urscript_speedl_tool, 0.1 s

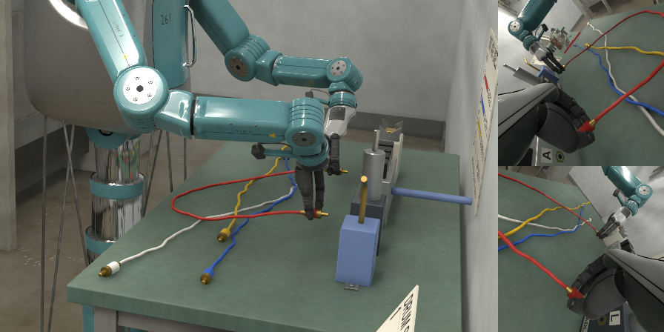R 151 505 1419, 13 99 1, 25 -4 97, 13, tips 14 30 124, 21 58 126, 4 59 125. L 222 505 1705, 11 99 -7, 25 4 97, 13, tips 15 -31 124, 21 -58 125, 5 -59 125. Base. Camera 567, 2 29 96, 100 -6 0

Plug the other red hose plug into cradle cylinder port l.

speedl(in_tool([0.000, 0.000, 0.000, 0.00, 0.00, 0.00]), a=5) # right
rq_move(254) # right
set_thumb([0.000, 0.000, 0.000]) # right
set_index([0.000, 0.000, 0.000]) # right
set_middle([0.000, 0.000, 0.000]) # right
speedl(in_tool([0.000, 0.000, 0.000, 0.00, 0.00, 0.00]), a=5) # left
rq_move(255) # left
set_thumb([0.000, -0.016, -0.002]) # left
set_index([0.006, 0.011, -0.001]) # left
set_middle([0.000, 0.000, 0.000]) # left
set_base([0.000, 0.000, 0.00])
